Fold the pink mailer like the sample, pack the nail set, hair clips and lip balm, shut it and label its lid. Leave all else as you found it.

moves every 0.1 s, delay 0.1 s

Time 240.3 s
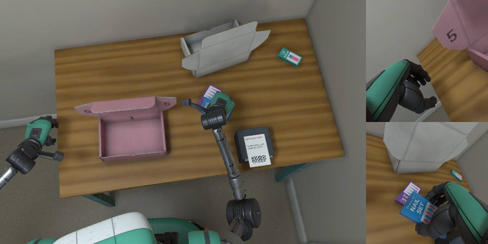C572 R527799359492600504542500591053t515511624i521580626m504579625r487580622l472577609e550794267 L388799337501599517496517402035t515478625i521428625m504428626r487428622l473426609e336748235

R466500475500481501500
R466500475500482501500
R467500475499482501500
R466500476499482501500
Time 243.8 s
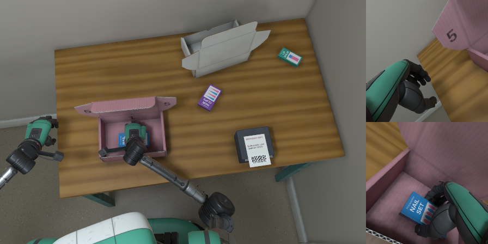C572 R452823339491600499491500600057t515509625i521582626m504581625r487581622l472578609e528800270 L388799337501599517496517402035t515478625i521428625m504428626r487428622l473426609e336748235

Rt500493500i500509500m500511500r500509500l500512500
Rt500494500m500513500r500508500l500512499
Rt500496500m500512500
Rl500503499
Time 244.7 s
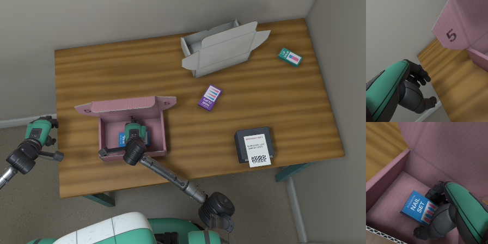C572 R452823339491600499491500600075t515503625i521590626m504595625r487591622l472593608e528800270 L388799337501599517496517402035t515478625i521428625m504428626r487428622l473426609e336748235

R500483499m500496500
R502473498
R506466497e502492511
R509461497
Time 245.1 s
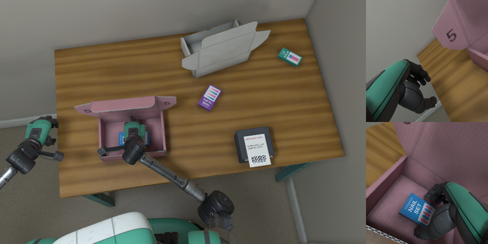C572 R452816339491600499491500600072t515503625i521590626m504591625r487591622l472593608e527799272 L388799337501599517496517402035t515478625i521428625m504428626r487428622l473426609e336748235

R510460496
R507468497
R503485498
hold
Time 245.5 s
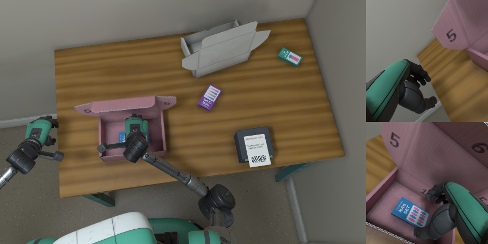C572 R456801337491600500491499600072t515503625i521590626m504591625r487591622l472593608e528795277 L388799337501599517496517402035t515478625i521428625m504428626r487428622l473426609e336748235

R500500500
hold
R512499501t500498500i500502500m500502500r500502500l500502499
R533500503
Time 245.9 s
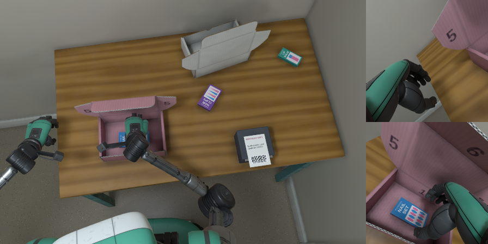C572 R456800337491600499491500600072t515503625i521591626m504591625r487591622l472593608e528795277 L387799337501599517496517402035t515478625i521428625m504428626r487428622l473426609e336748235

R550500504
R556499504
R555499504
R554499504e539493482
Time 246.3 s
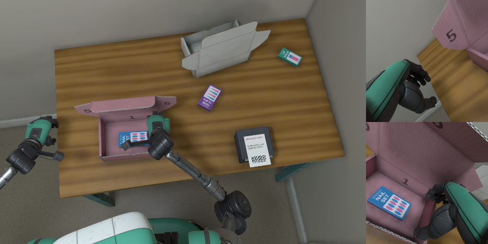C572 R480800339491600500491500600075t515502625i521592626m504592625r487592622l473592608e545795269 L388799337501599517496517402035t515478625i521428625m504428626r487428622l473426609e336748235

R552499507500498499500
R550499510500496499500
R546500516500492498500
R540500524501486497500
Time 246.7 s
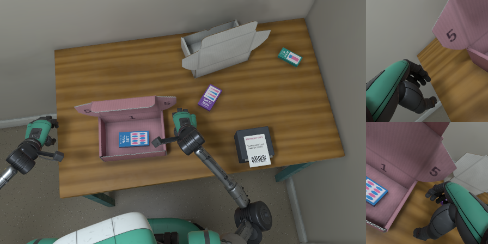C572 R499799342492600499486499599075t515502625i521592626m504592625r487592622l473592608e557792264 L388799337501599517496517402035t515478625i521428625m504428626r487428622l473426609e336748235

R536500529502483497500
R535499531503482497500
R535499530503482497500
R535499530503482497500
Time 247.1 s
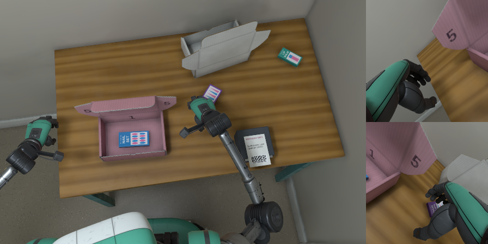C572 R517799356497600501459498591076t515502625i521592626m504592625r487592622l473592608e565785265 L387799337501599517496517402035t515478625i521428625m504428626r487428622l473426609e336748235

R528499529503481497500
R516500528503481496500
R505500527503482496500
R501499526503482496500
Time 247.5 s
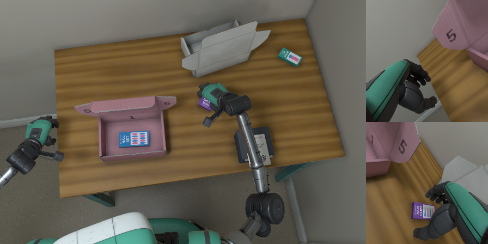C572 R525799367501600504438498579076t515502625i521592626m504592625r487592622l473592608e564781271 L388799337501599517496517402035t515478625i521428625m504428626r487428622l473426609e336748235

R501499526503482496500
R501499526503482496500
R501505523502484497500
R502517518502487498500
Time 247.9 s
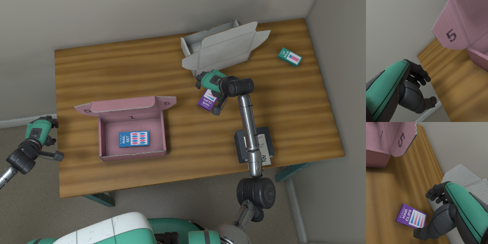C572 R526800379505600508418499558076t515502625i521592626m504592625r487593622l473592608e555773284 L388799337501599517496517402035t515478625i521428625m504428626r487428622l473426609e336748235

R502519512502492498500
R501511505
hold
R500499499500500500500
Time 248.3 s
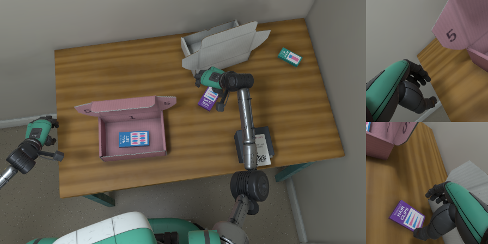C572 R526805383506599510414500552076t515502625i521592626m504592625r487593622l473592608e552772286 L388799337501599517496517402035t515478625i521428625m504428626r487428622l473426609e336748235

hold
hold
R503520501
R505538502
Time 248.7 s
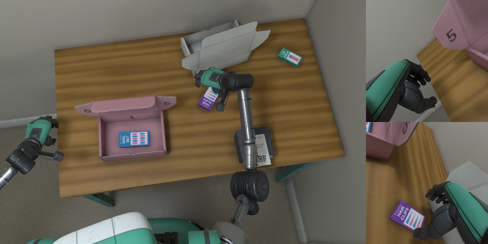C572 R526807383506599510414500551076t515502625i521592626m504592625r487593622l473592608e551773286 L387799337501599517496517402035t515478625i521428625m504428626r487428622l473426609e336748235

R504539502
R503528501
R502521501
R501516501
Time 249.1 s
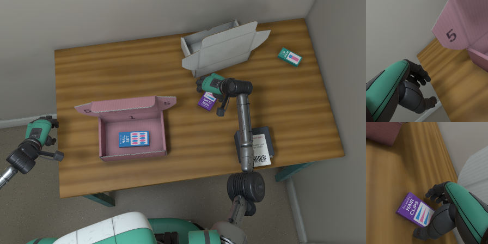C572 R528821383506599510414500552076t515502625i521592626m504592625r487593622l473592608e549776286 L388799337501599517496517402035t515478625i521428625m504428626r487428622l473426609e336748235

R500509500
hold
Ri500500499
hold
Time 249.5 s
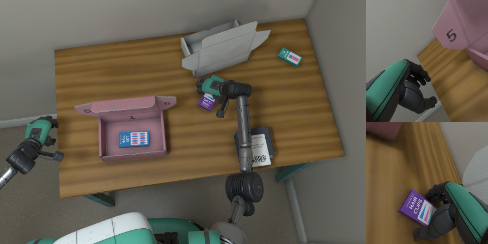C572 R528823384506599510414500552076t515502625i521593625m504592625r487593622l473592608e548776286 L388799337501599517496517402035t515478625i521428625m504428626r487428622l473426609e336748235

Rt500502500m500497500r500498500l500496501
R500500500t500504500i500494500m500495500r500496500l500494501
Ri500493501m500495500l500495501
Rt500504500i500493501m500495500r500496500l499500499
Rt500504500i500494500m500495500r500495500l499503498
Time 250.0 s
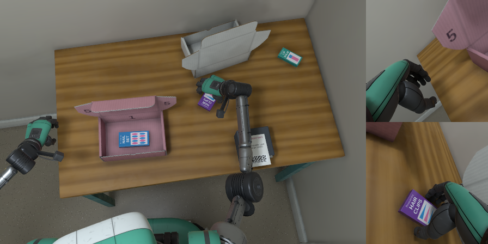C572 R528823384506599510414500552068t515505625i521589625m504588625r487589622l474583611e548776286 L387799337501599517496517402035t515478625i521428625m504428626r487428622l473426609e336748235

Rt500504500m500495500l499504498
Rt500504500i500496500m500495500r500495500l499508498
Rt500504500i500494500m500495500r500495500
Rt500504500m500495500r500495500
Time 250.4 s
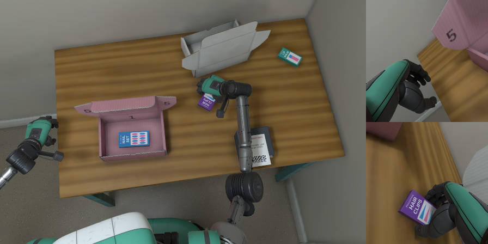C572 R528823384506599510414500552059t515509625i521585625m504581625r487583622l473586610e548776286 L387799337501599517496517402035t515478625i521428625m504428626r487428622l473426609e336748235

Rt500504500m500495500r500495500
Rt500499500i500495500m499500500r500495500
Rm500501500r500495500
Ri500495500r500499500
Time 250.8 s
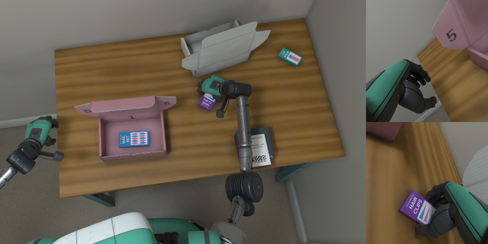C572 R528823384506599510414500552055t515509625i520580625m504579625r487577622l473590609e548776286 L387799337501599517496517402035t515478625i521428625m504428626r487428622l473426609e336748235

Ri501495500
hold
Ri500495500
Rt500504500i500499500m500499500r500499500
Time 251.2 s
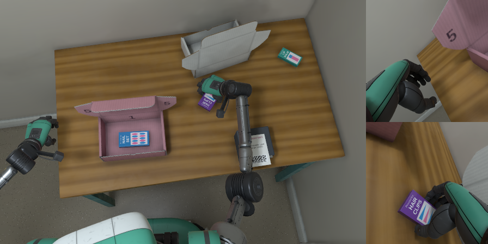C572 R528823384506599510414500552055t515509625i521578625m504580625r487577622l473590609e548776286 L387799337501599517496517402035t515478625i521428625m504428626r487428622l473426609e336748235

Rt500509500i500497500m500497500r500498499
R500499500t500513499i500495499m500496499
R500488499i500494499
R499475499t500512499i500492499m500496499
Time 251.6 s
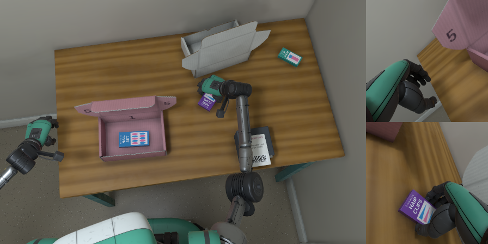C572 R528823383506599510414500552052t516511625i521578625m504578625r487577621l473590609e548776286 L388799337501599517496517402035t515478625i521428625m504428626r487428622l473426609e336748235

R498461498
R497454496
R496455493500502500500
R493464489500505500500
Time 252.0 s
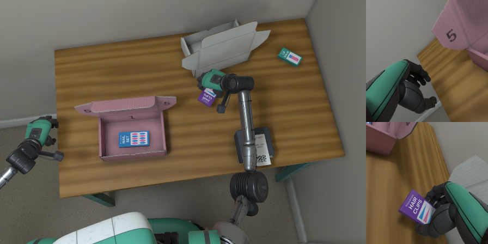C572 R527804382506599510415500552051t516511625i521577625m504577625r487577621l473590609e552773286 L388799337501599517496517402035t515478625i521428625m504428626r487428622l473426609e336748235

R489479482500511500500
R484493476499516500500
R482500473500518500500
R482500472500518500500
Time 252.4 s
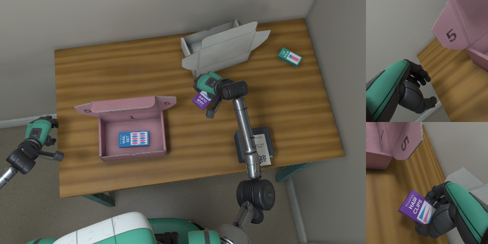C572 R521799372509599509427500569051t516511625i521577625m504577625r487577621l473590609e558778278 L388799337501599517496517402035t515478625i521428625m504428626r487428622l473426609e336748235

R482500472500518501500
R482500473500518500500e508508484
R482500473499518500500
R482499473499518500500
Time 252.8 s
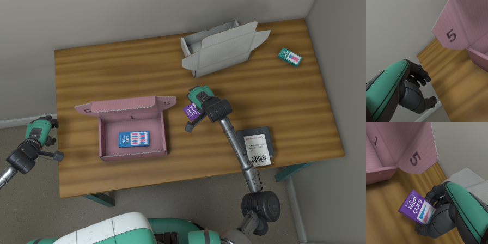C572 R514799362510599507445500584051t516511625i521577625m504577625r487577621l473590609e561782272 L388799337501599517496517402035t515478625i521428625m504428626r487428622l473426609e336748235

R481500472499518500500
R481500472500518500500
R482500473500518500500
R482500474499518500500
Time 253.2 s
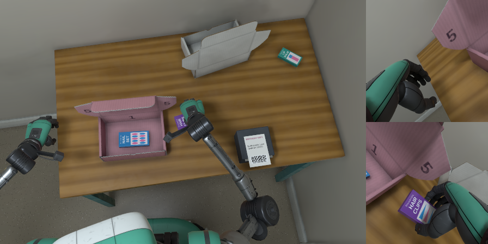C572 R506799350511599504469499595051t516511625i521577625m504577625r487577621l473590609e561786268 L388799337501599517496517402035t515478625i521428625m504428626r487428622l473426609e336748235

R477500477499516500500
R470500480500512500500
R460500487500506499500
R452501493
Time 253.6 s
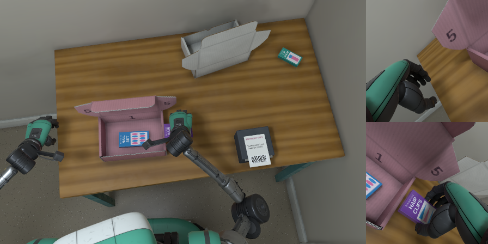C572 R493799340512599502490499600051t516511625i521577625m504577625r487577621l473590609e551791271 L388799337501599517496517402035t515478625i521428625m504428626r487428622l473426609e336748235

R448501496499500500500
R447501496
R448501496
R449503496
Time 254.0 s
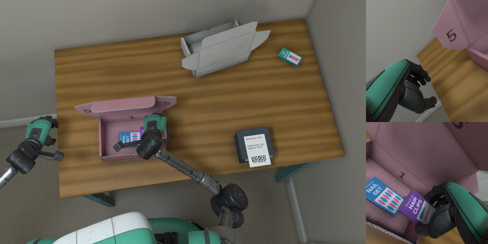C572 R473800339512599501491501600051t516511625i521577625m504577625r487577621l473590609e538792277 L387799337501599517496517402035t515478625i521428625m504428626r487428622l473426609e336748235

R453514499e471495513
R460523503501500500500e481493511
R477518503e490496506
hold
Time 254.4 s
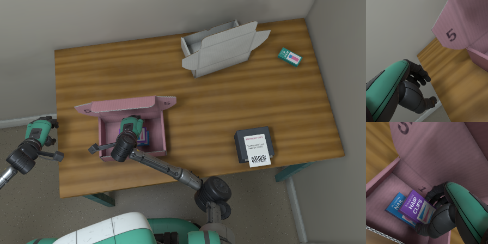C572 R454807339513599501490500600051t516511625i521577625m504577625r487577621l473590609e525790282 L387799337501599517496517402035t515478625i521428625m504428626r487428622l473426609e336748235

R501501500
hold
R500503500
R500515500
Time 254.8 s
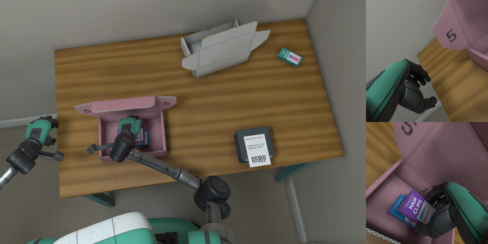C572 R454807339512599501490500600051t516511625i521577625m504577625r487577621l473590609e524790282 L388799337501599517496517402035t515478625i521428625m504428626r487428622l473426609e336748235

R500526501
R501523501
R500514500
R500508500
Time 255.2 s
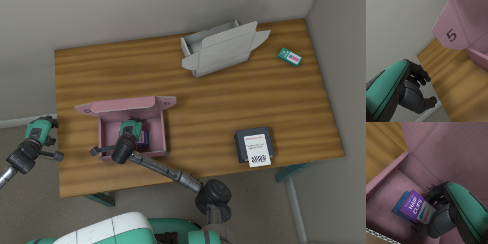C572 R454816340512599501490500600051t516511625i521577625m504577625r487577621l473590609e525793280 L388799337501599517496517402035t515478625i521428625m504428626r487428622l473426609e336748235

R500507500
hold
hold
hold
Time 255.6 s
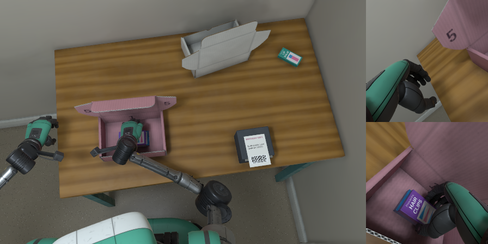C572 R454818340512599501490500600051t516511625i521577625m504577625r487577621l473590609e525793279 L388799337501599517496517402035t515478625i521428625m504428626r487428622l473426609e336748235

Rt500506500i500496500m500499500r500499500
Rt499500500i500499500m500499500r500500501
Rt500499500i500501500m500501500r500501500l500501500
Rt500499500i500502500m500502500r500502500l500502499
Rt500499500i500503500m500503500r500503499l500503499
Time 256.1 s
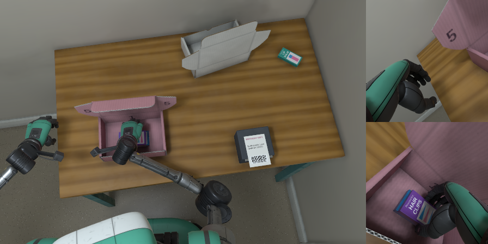C572 R454818340512599501490500600054t515509625i521579625m504578625r487578622l473590609e525793279 L388799337501599517496517402035t515478625i521428625m504428626r487428622l473426609e336748235

Rt500498500i500503500m500503500r500503500l500504499
Rt500493500i500509500m500509500r500511500l500507497
Rt500495500m500509500
Rt500497500l499504499
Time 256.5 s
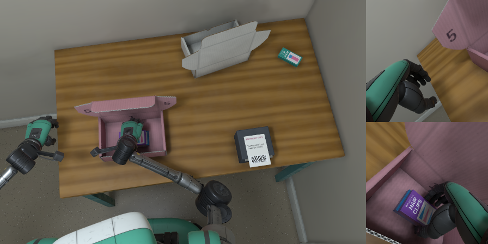C572 R454818340512599501490500600068t515504625i521587626m504587625r487587622l473594607e525793279 L388799337501599517496517402035t515478625i521428625m504428626r487428622l473426609e336748235

Rl499501500
Ri500501500l499499500
R500499499l500497501
Rl500497501
R500499500l501497501
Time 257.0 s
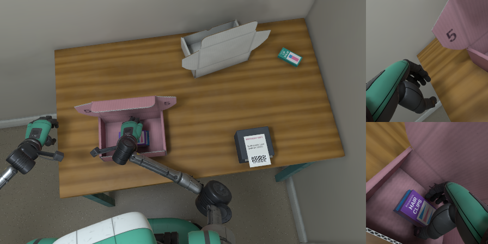C572 R454818340512599501490500600070t515504625i521589625m504589625r487590621l472593607e525793279 L388799337501599517496517402035t515478625i521428625m504428626r487428622l473426609e336748235

R501491499
R502477498
R506464497l500499501
R511455495e503487512
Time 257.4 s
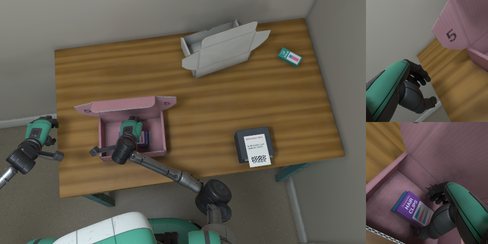C572 R454812339512599501490500600070t515504625i521589625m504589625r487590621l473591608e525792280 L388799337501599517496517402035t515478625i521428625m504428626r487428622l473426609e336748235

R511462495l499500500
R506481498l500501500
hold
R500500500
